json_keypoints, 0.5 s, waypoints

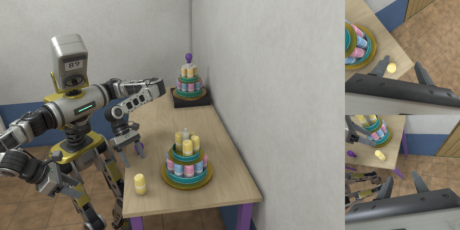R 491 -312 1094, 26 58 -77, 91 -41 0, 51. L 472 -39 1023, 48 -5 -87, -9 -100 0, 68. Base. Camera 1159 -595 1707, -57 67 -48, 78 63 -5
{"right": {"points": [459.8, -382.1, 1186.2, 459.2, -297.4, 1094.1, 523.7, -326.4, 1094.2]}, "left": {"points": [413.5, -33.2, 1128.4, 467.7, -82.5, 1023.6, 475.4, 5.2, 1023.3]}, "base": [0.0, 0.0, 0.000]}

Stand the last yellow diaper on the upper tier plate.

{"right": {"points": [460.2, -381.7, 1186.2, 459.4, -297.1, 1094.1, 524.0, -326.1, 1094.1]}, "left": {"points": [429.3, -10.7, 1072.5, 451.1, -50.3, 952.9, 424.5, 33.6, 952.7]}}
